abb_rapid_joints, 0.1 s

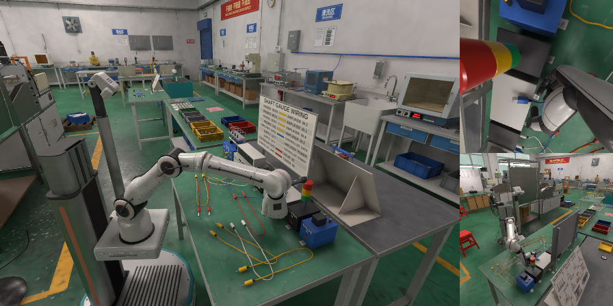R joints 18 39 60 1 102 35, 748 -12 894, 7 93 -36, 12 -37 -92, 19, tips 24 38 155, 24 96 156, 9 62 105, -14 57 94, -30 56 85. Torso joints 295. Base. Camera 493 -905 1554, 4 91 -42, 100 -4 0
MoveAbsJ [17.7,38.7,60.3,0.9,102.0,35.2], vmax, fine, tool0;
g_MoveTo 19.4;
Set_thumb [23.7,38.0,154.7];
Set_index [24.1,95.7,156.3];
Set_middle [8.9,61.6,105.3];
Set_ring [-14.4,57.3,93.6];
Set_little [-30.2,55.7,84.8];
Set_torso [295.2];
Set_base [0.0,0.0,0.0];

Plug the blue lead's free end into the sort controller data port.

MoveAbsJ [18.0,38.6,60.8,1.8,101.9,34.6], vmax, fine, tool0;
Set_thumb [23.8,37.7,154.6];
Set_index [24.0,95.0,156.4];
Set_middle [8.9,61.6,105.1];
Set_ring [-14.6,57.6,93.6];
Set_little [-29.8,55.6,84.8];
Set_base [-0.1,0.1,0.0];
